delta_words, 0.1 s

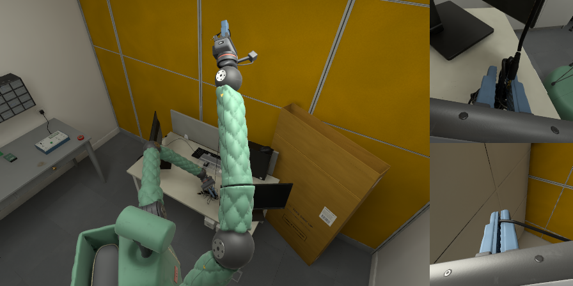R 42 292 888, -6 -53 85, 37 78 51, 2. L 41 1676 1142, 55 49 -68, -81 8 -59, 15. Camera 1793, 2 69 72, 100 -3 0

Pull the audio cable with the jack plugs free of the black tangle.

R up 6 near 1 tipaway 0 close 2 L down 8 away 2 tipaway 0 close 1
